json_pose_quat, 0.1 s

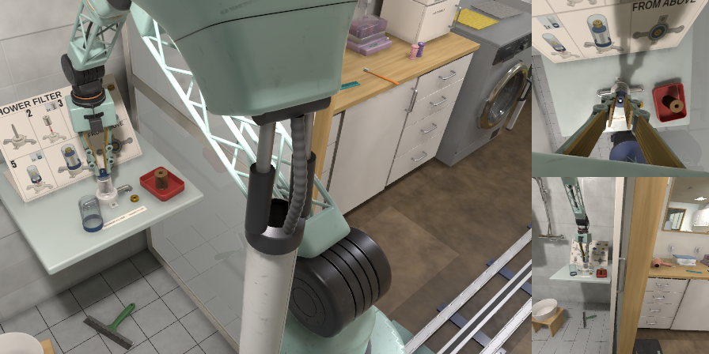R 921 16 134, 0 0 -100, -25 -97 0, 20. Base. Camera -251 454 1116, 55 -53 -64, -65 -75 7
{"arm": {"position": [0.921, 0.016, 0.134], "rotation": [0.000, -0.992, 0.124, 0.000], "gripper": 0.020}, "base": [0.000, 0.000, 0.000]}

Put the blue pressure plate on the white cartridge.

{"arm": {"position": [0.921, 0.016, 0.125], "rotation": [0.000, -0.992, 0.124, -0.001], "gripper": 0.015}}
